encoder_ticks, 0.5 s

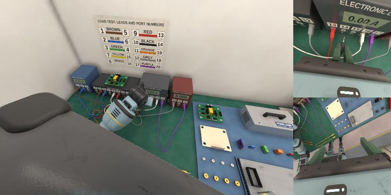R joints 130 43 -75 104 -61 115 -110, 377 -210 494, 0 0 -100, 0 -100 0, 110. L joints 30 16 -17 106 5 -89 30, 522 258 67, 51 11 -85, 20 -98 -1, 11. Torso joints 493. Base. Head 28 47. Camera 117 37 616, 60 31 -73, 46 -89 0
3524,2533,1191,3226,1350,3360,795,110,2393,2235,1850,3251,2102,1034,2392,11,493,0,0,2048,2361,2584

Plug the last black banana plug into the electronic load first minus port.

3523,2534,1191,3226,1350,3360,795,110,2406,2218,1849,3191,2072,1065,2418,0,493,0,0,2048,2361,2584
